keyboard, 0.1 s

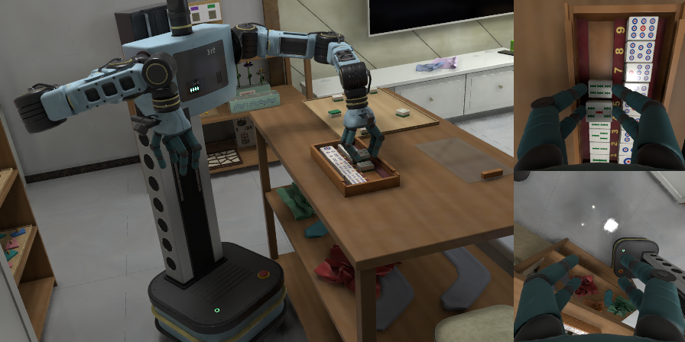R -234 460 1074, 0 100 0, -75 0 66, 56, tips 19 -36 131, 19 36 131, -19 36 131, -19 -36 131. L 237 592 1318, 7 98 -16, -98 4 -21, 32, tips 18 24 131, 19 -24 131, -19 -25 131, -19 25 131. Base. Camera 648, -5 42 91, 99 11 0

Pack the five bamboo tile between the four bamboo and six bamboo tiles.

L> f1 s1
